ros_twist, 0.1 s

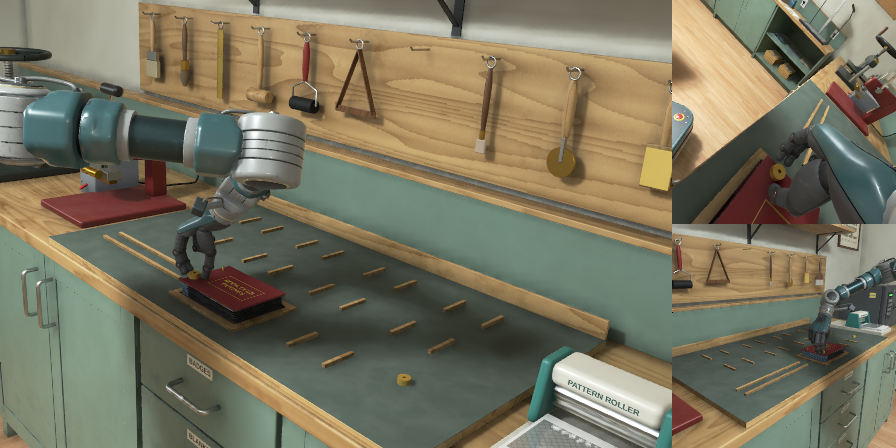R 437 -246 71, 1 1 -100, 29 96 1, 31, tips 15 24 124, 24 70 125, 7 70 126, -10 40 66, -21 39 60. Base. Camera -762 -842 612, 92 24 -31, 28 -96 6

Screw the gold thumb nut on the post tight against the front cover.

twist: {linear: {x: 0.008, y: 0.003, z: -0.003}, angular: {x: 0.01, y: 0.05, z: 1.67}}
gripper: {position: 0.031}
thumb: {thumb_x: 0.000, thumb_y: 0.000, thumb_z: 0.000}
index: {index_x: 0.000, index_y: 0.000, index_z: 0.000}
middle: {middle_x: 0.000, middle_y: 0.000, middle_z: 0.000}
ring: {ring_x: 0.000, ring_y: 0.000, ring_z: 0.000}
little: {little_x: 0.000, little_y: 0.000, little_z: 0.000}
cmd_vel: {linear: {x: 0.000, y: 0.000}, angular: {z: 0.00}}
